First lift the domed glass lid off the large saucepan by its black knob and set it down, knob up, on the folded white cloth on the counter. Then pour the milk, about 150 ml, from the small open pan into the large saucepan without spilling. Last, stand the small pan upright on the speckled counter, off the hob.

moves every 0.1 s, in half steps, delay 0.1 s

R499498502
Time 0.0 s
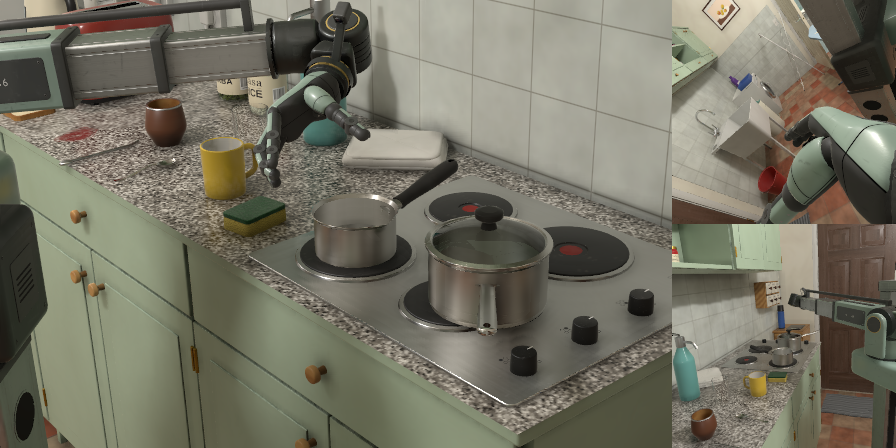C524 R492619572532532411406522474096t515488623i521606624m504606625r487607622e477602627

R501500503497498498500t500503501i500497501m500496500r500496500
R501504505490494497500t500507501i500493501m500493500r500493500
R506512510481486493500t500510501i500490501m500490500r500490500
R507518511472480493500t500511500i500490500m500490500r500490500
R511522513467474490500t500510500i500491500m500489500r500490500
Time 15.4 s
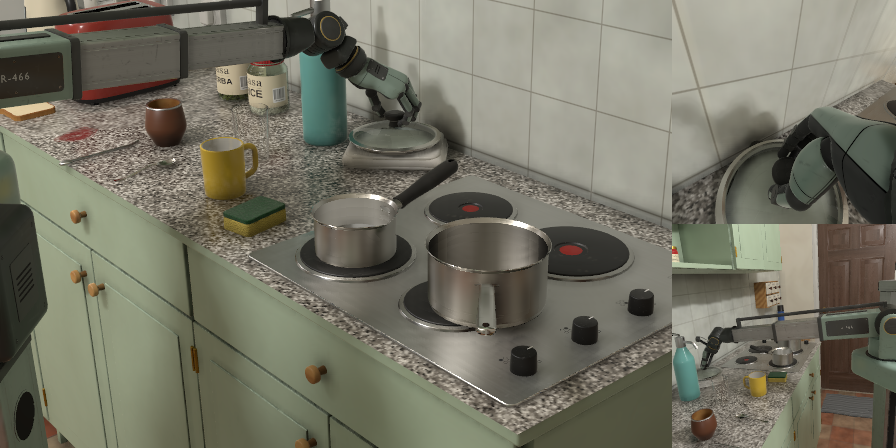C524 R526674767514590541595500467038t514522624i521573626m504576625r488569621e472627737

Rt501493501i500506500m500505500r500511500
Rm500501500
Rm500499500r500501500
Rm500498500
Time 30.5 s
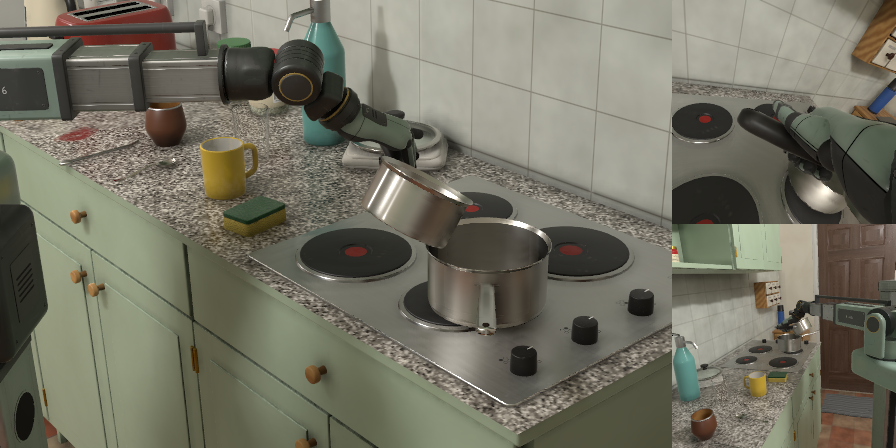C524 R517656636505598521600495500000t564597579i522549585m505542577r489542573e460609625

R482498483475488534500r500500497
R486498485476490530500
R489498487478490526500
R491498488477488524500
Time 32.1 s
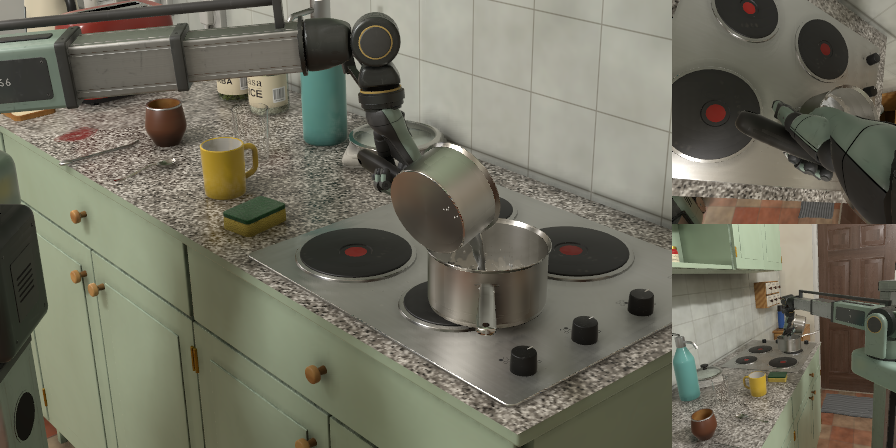C524 R508658623447578468579560515000t564596579i522547584m505542576r488542572e489603633

R497498489472484520500
R497496489469484521500i500500496
R497494489469484521500m500500497
R496492491470484519500
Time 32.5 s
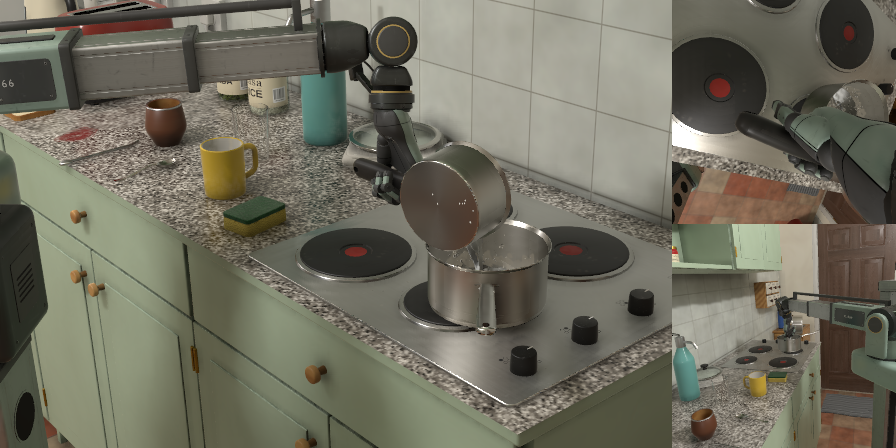C524 R507658620441564451568572511000t564596579i522547584m505541576r488542572e495605639

R497492494472486516500m500500497
R498492496478490510500i500500496
R499494497484494507500
R500494500492496502500m500500497
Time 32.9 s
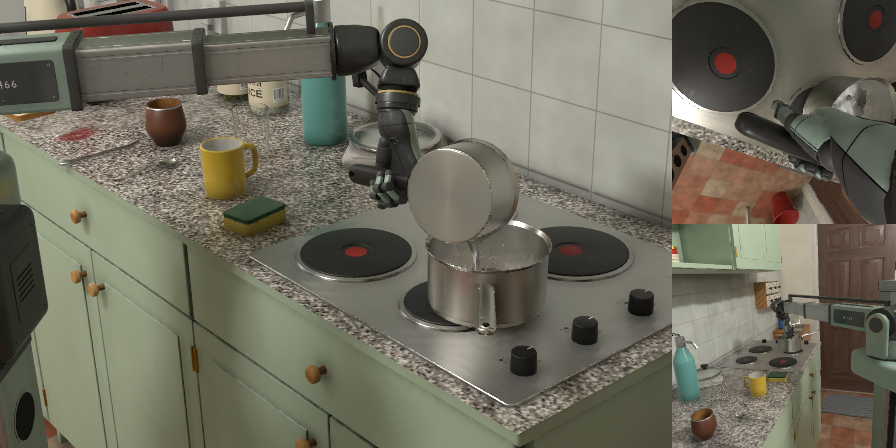C524 R507657619439552440561579506000t564596579i521547584m505541576r488542572e497608643

R499496502
hold
R498496503500500496500
hold
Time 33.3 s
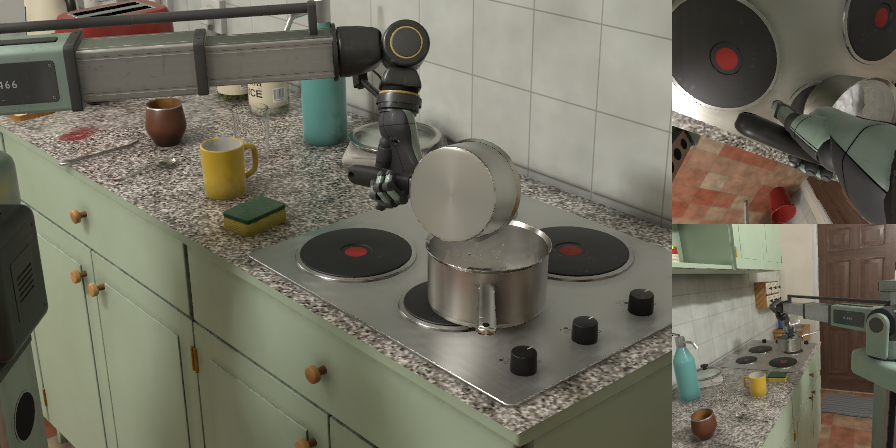C524 R507657618439550438559580506000t564596579i521547584m505541575r488542572e498608644

R499496502
hold
hold
hold
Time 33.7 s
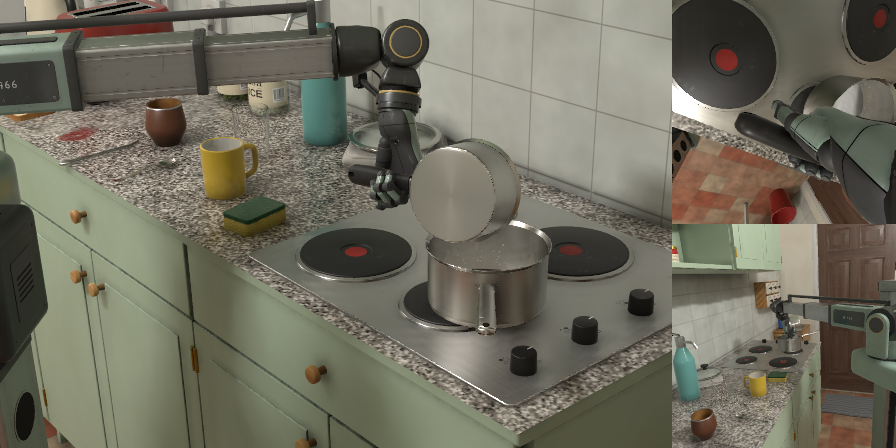C524 R507657618439550438560580506000t564596579i521547584m505541575r488542572e498608644

hold
R499494502501500494500
R497494501508500491500
R496492500514498488500
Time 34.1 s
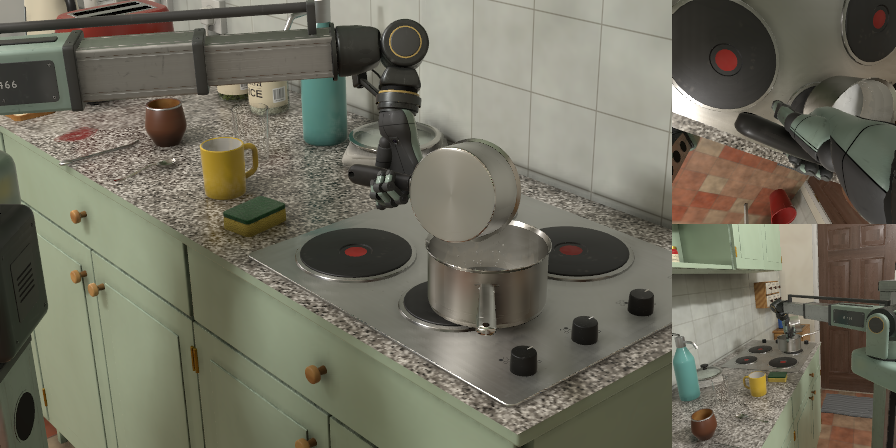C524 R507656618440552439561579508000t564596579i521547584m505541575r488542572e497607643

R493490496521498484500
R492490493528498480500
R493488491535498476500
R492488493538496476500
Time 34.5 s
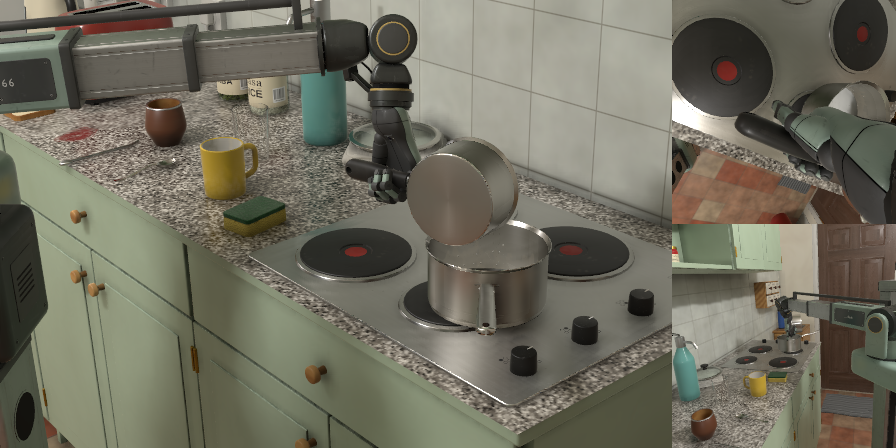C524 R506656617446567449568570521000t564596579i521547584m505541575r488542572e492603635

R492488490538496476500
R491488492536498475500
R492488493536498475500
R491488504535498476500
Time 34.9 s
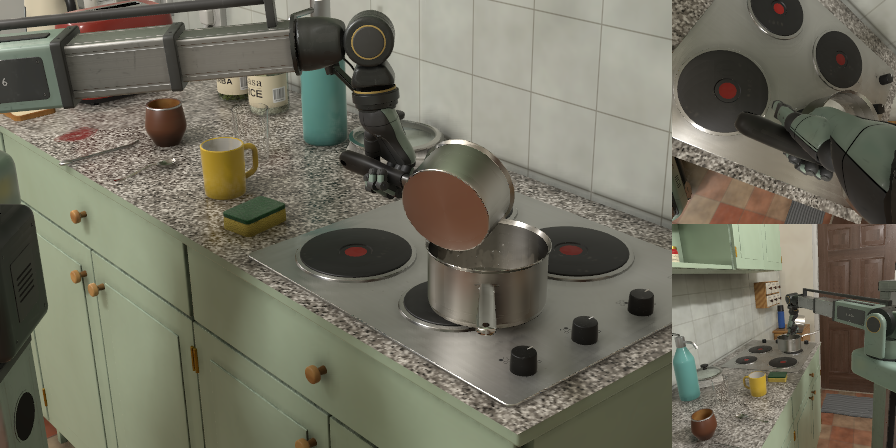C524 R506656616456582464575556536000t564596579i521547584m505541575r488542572e485600625

R489490519534496478500
R483490548530496481500
R478492573526496480500
R474494599522496483500
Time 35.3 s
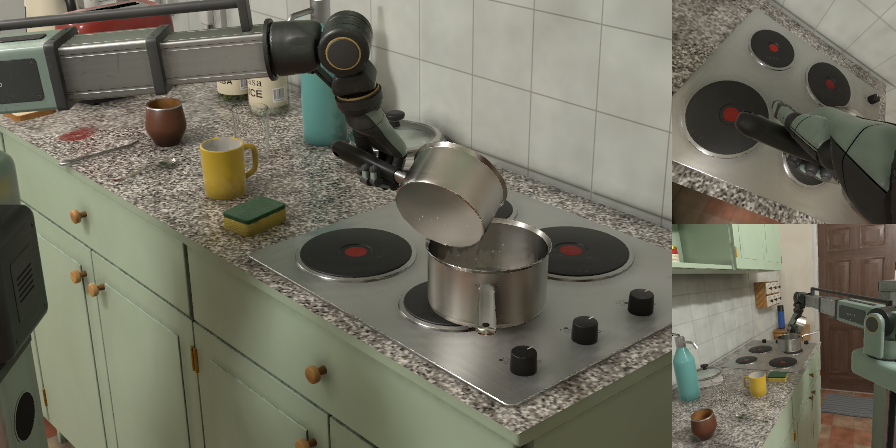C524 R504655621467592481579538547000t564596579i521547584m505540575r488542572e477599618

R471494615521496484500
R471494624520494486500r500500498
R472494627520494486500
R472496627520494486500
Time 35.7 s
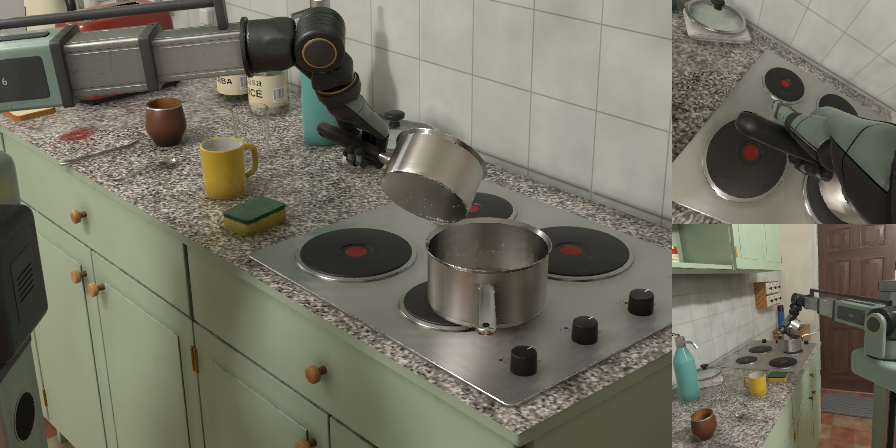C524 R499654644476597495580523555000t564596579i521547584m505540575r488542572e467601630

R471496624520496486500
R471494624520496486500
R469494623522494487500
R470494626522494487500
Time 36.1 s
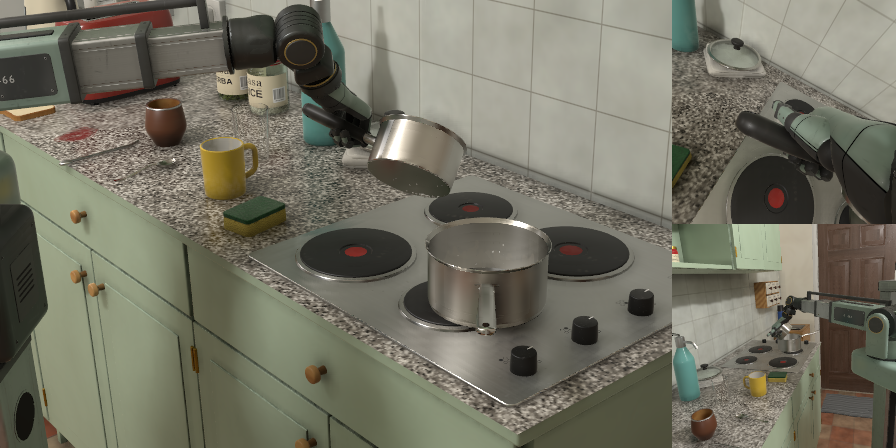C524 R495654666482598507580511559000t564596579i521547584m505540575r488542572e459604642

R468496625522494487500
R468498625522494487500
R468498625523494485500
R468498625523494485500
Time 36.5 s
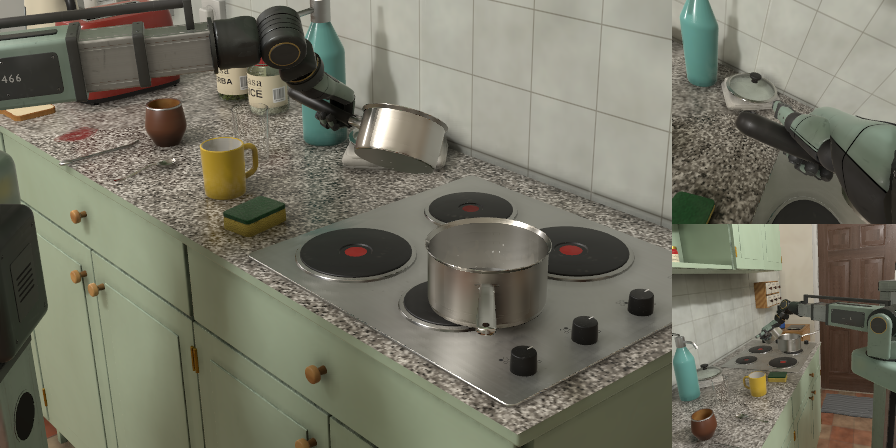C524 R490654689488597520578497563000t564596579i521547584m505540575r488542572e452607654

R469498623523494485500
R467498622522494487500
R469498623522494487500
R468500625522494487500
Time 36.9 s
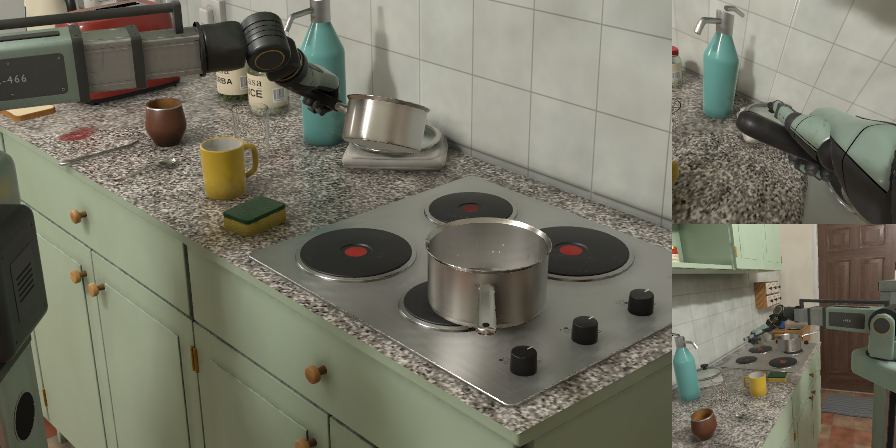C524 R485654711493594533575483564000t564596579i521547584m505540575r488542572e446612667

R467502622522494487500
R469510616522494487500
R472522607519494488500
R477542593515494490500
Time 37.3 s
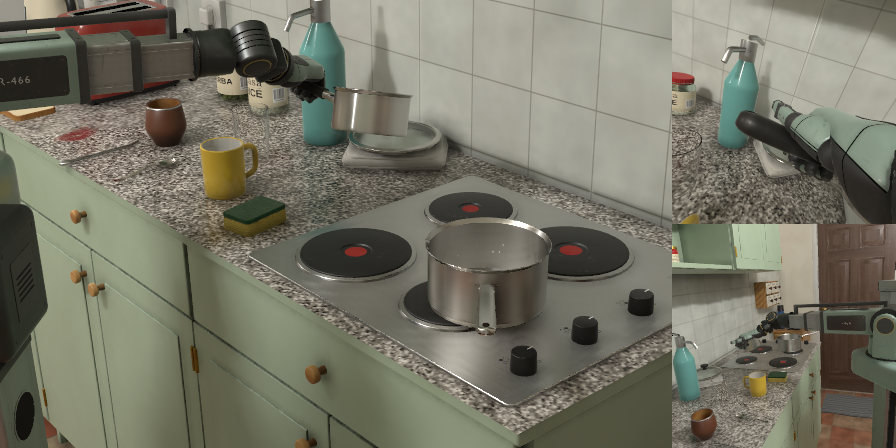C524 R479656732497589545571470564000t564596579i521547584m505540575r488542572e441618679

R481558579512496491500
R486566564509496493500r500500498
R488564548506498494500
R492550533503498495500
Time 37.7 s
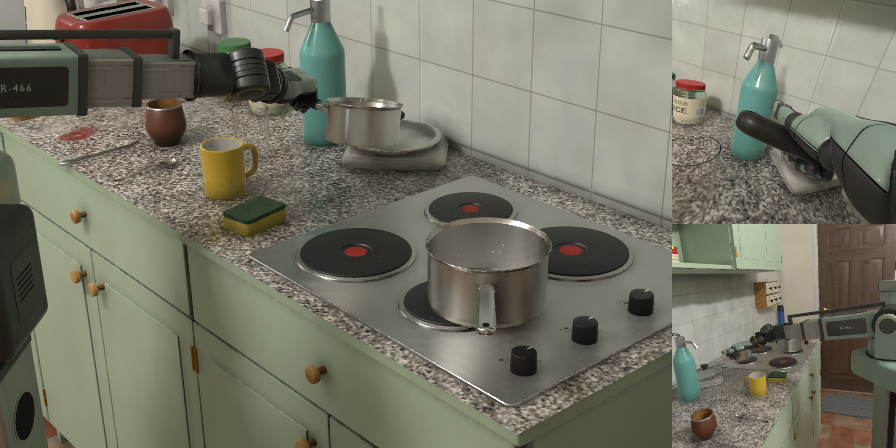C524 R477665743498586551569464563000t564596579i521547584m505540575r488541572e439627686

R494536522
hold
R500506504499500497500
R499498502
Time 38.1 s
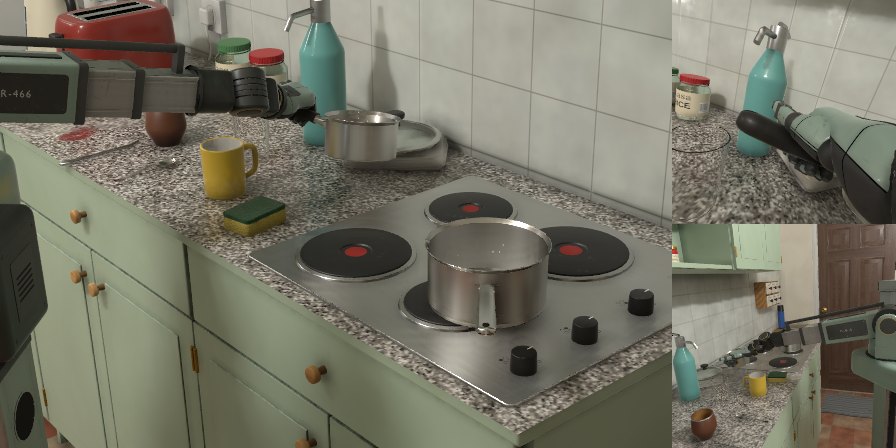C524 R476672747499585552568462563000t564596579i521547584m505540575r488541572e439635689

hold
hold
R498502499
R498510499497502498500
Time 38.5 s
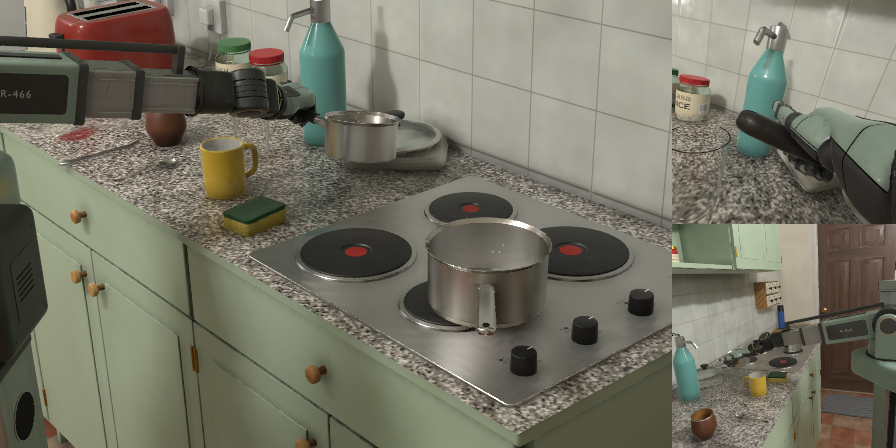C524 R476672747499585553568462563000t564596579i521547584m505540575r488541572e439635689

R498526499497506498500
R498540499497508501500
R497550501498508499500i500502498m500504501r500502501
R498550499497508498500i501506499m500510507r500507507
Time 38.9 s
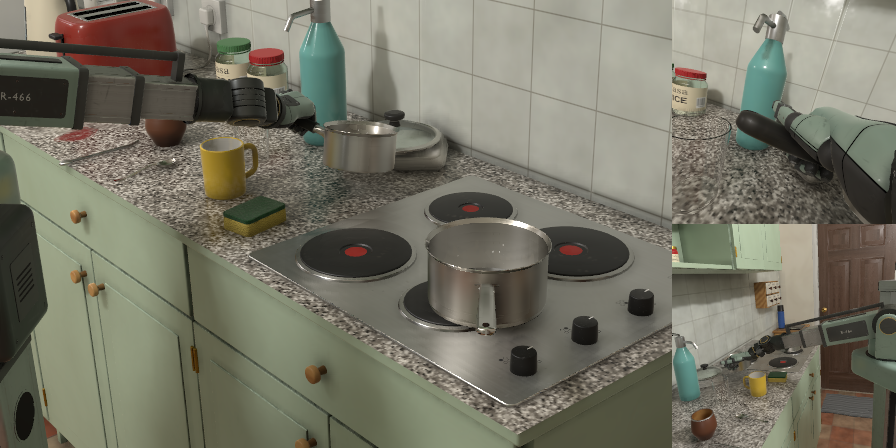C524 R476678747500585553571463560000t564597579i521547584m505541576r488542572e438640690

R496544500m500512509r500509509
R498536499497504498500i501507498m500514509r500508507
R498528499i500504498m500511505r499506503
R500522500t502498501i500503497r499506502
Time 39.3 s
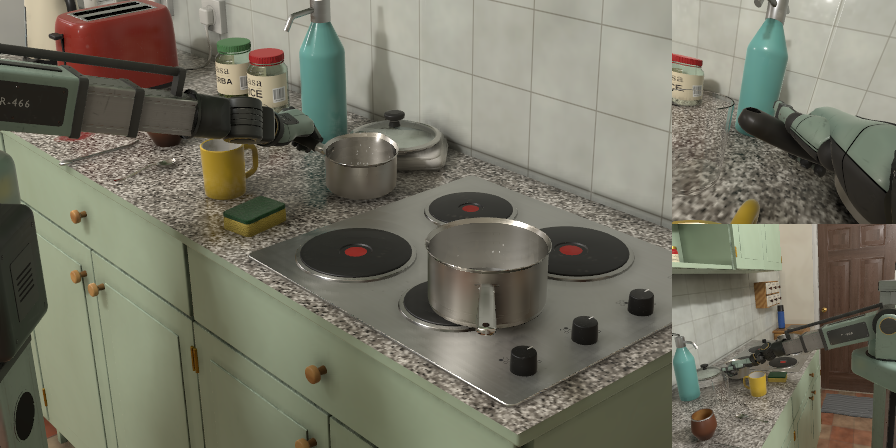C524 R476685747501585552573464558000t563597579i522555587m505554587r489550582e437645690

R500516500t503497502i500502496m500504501
R499514502i501502495r500504501
R499510502t503497502i501502495m500499500r500502500
R499506502i501504500m500501505r500504506
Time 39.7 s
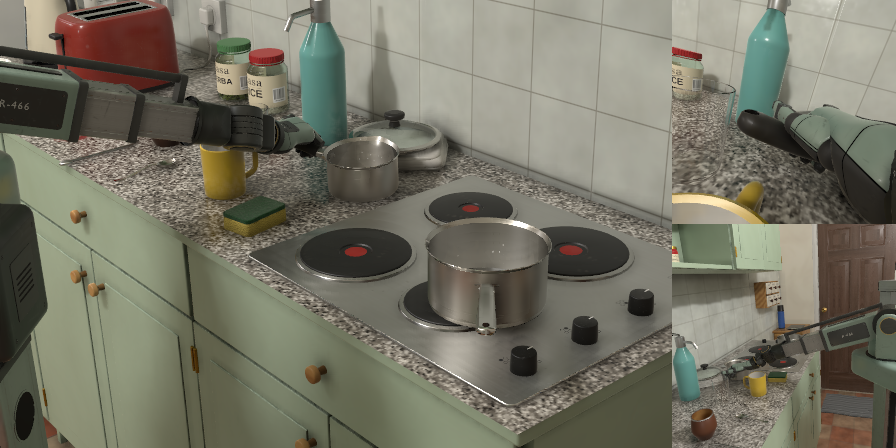C524 R476689747501586551573464558000t564596579i523556585m505560589r488556584e437649691

Ri501510508m500507512r500506509
Rt501498502i501518514m500513516r500512515
Ri501524514m500517514r499516514
R500500500i500515508m500513507
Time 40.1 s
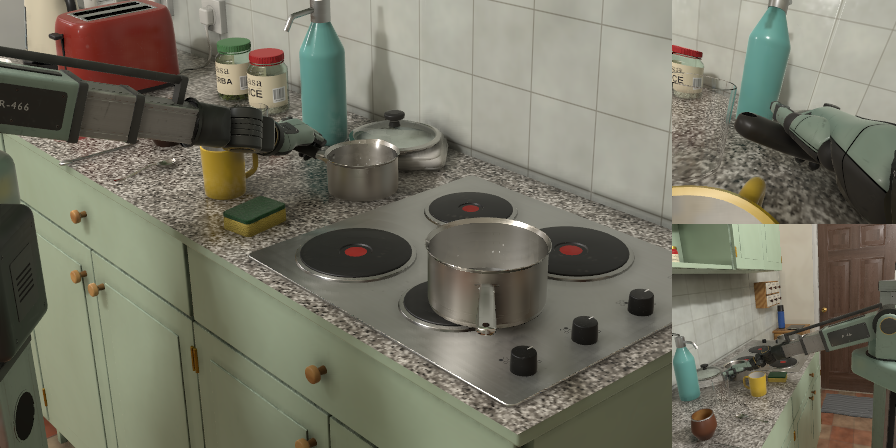C524 R476689747502586551573464558000t566594581i524570597m505569604r488565597e437649691

Ri499506505m500512505r499509505
Rt499500499r500505503
hold
Rt499501499
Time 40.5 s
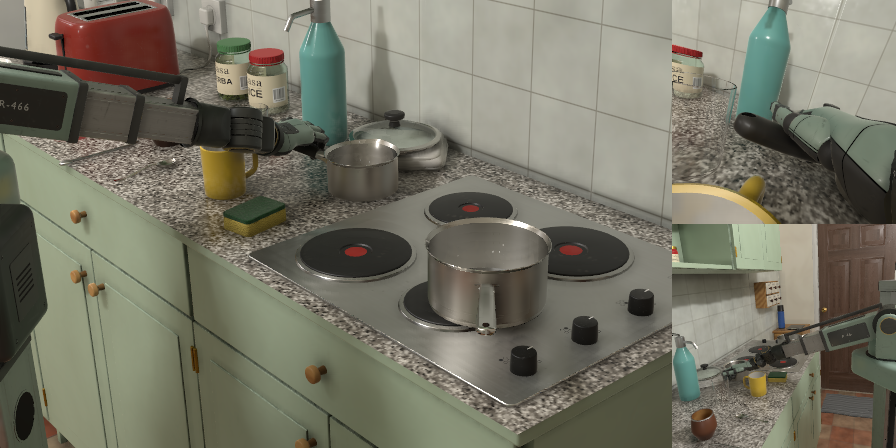C524 R476689747502586551573464558000t564594580i523581605m505584611r487578606e437649690

hold
hold
hold
hold
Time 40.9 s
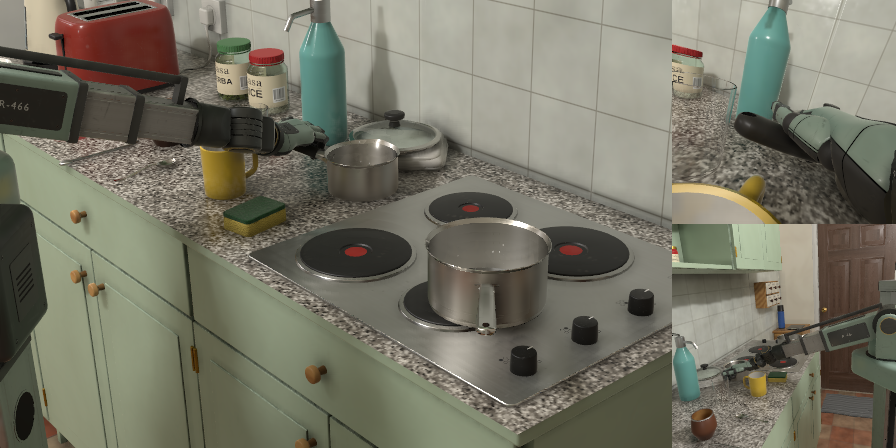C524 R476689747502586551572464558000t564595580i523581605m505584611r487578606e437649690

R501500503t500501500
hold
hold
R502498501
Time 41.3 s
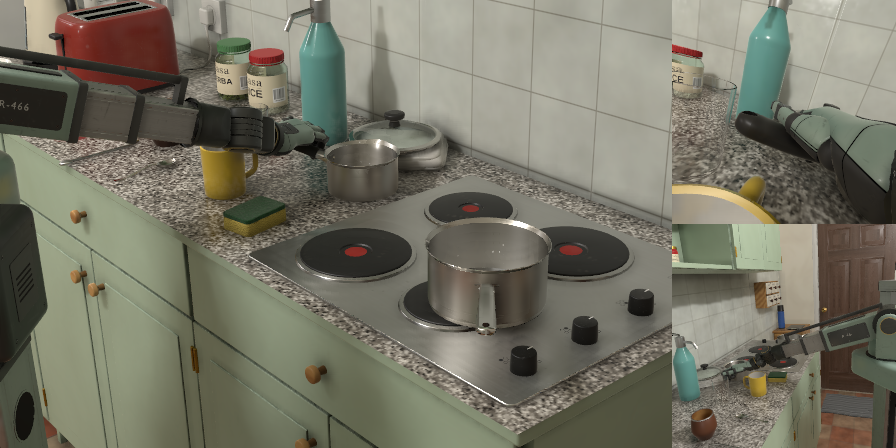C524 R476689747502586551572463558000t565596580i523581605m505584611r487578606e437649691

R504494500t501500500
R507482500t499500499
R509470496
R511450490t499500500
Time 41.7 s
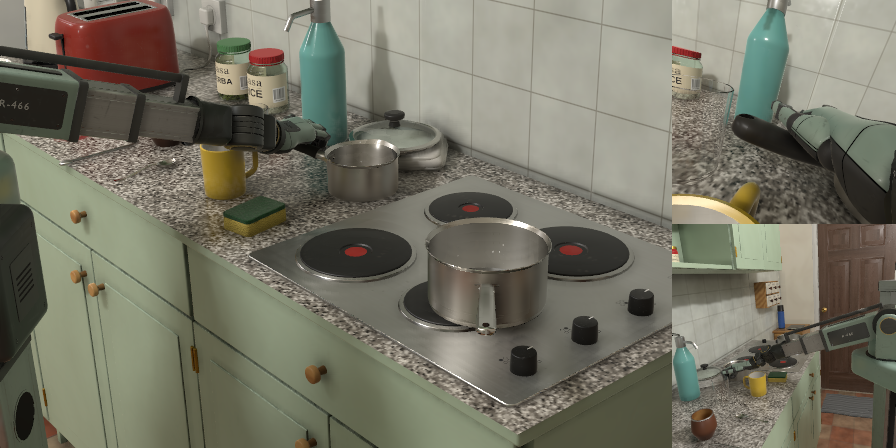C524 R477687747502586551572463558000t564596579i523581605m505584611r487578606e438647690

R509436484
R507416483
R504404481
R502394480
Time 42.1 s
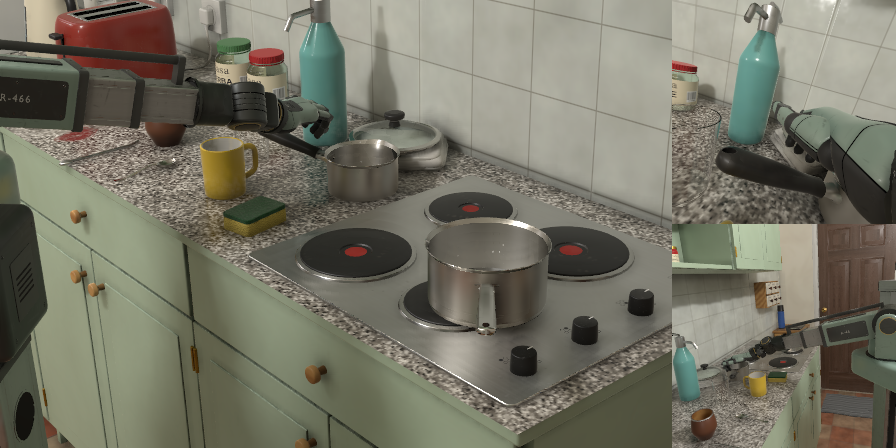C524 R478674744502586551572464559000t564596580i523581605m505584611r487578606e438636688

R501392482
R500398484
R501410487
R501432491
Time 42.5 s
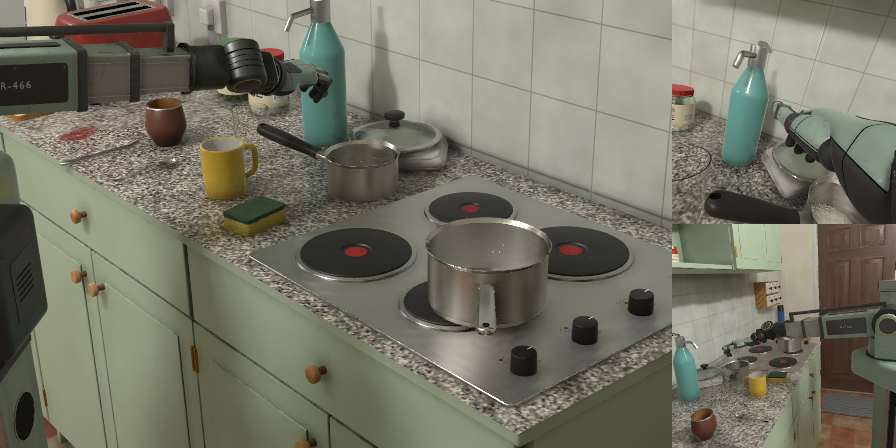C524 R478656740502586551572464558000t564596580i523581605m505584611r487578606e438621685

R501454494
R501476498
R500490500
hold
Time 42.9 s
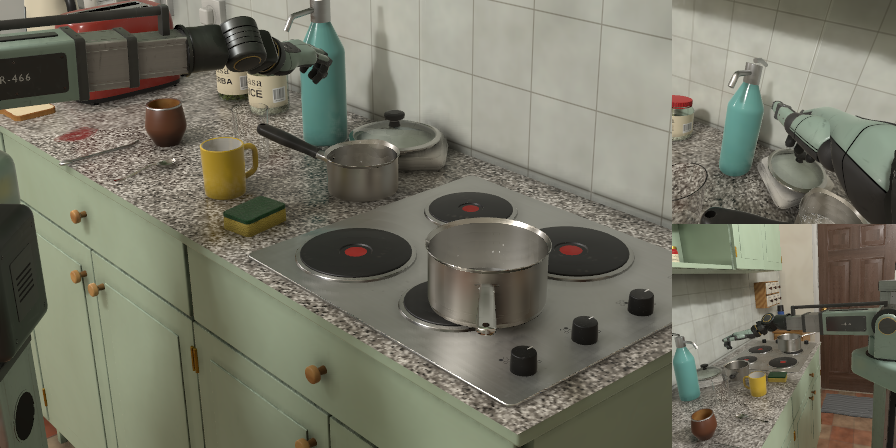C524 R479650739502586551573464558000t564596580i523581605m505584611r487578606e438616684

hold
hold
hold
hold
